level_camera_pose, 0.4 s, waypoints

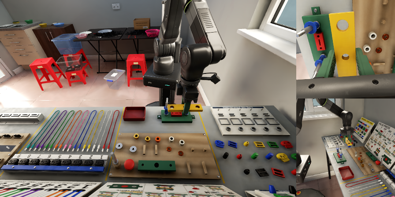R 140 400 408, 0 100 0, -3 0 -100, 36. Base. Camera 1318, -3 64 76, 100 5 0
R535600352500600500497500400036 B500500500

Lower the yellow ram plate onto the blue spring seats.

R532598371500600501496501400026 B501500500
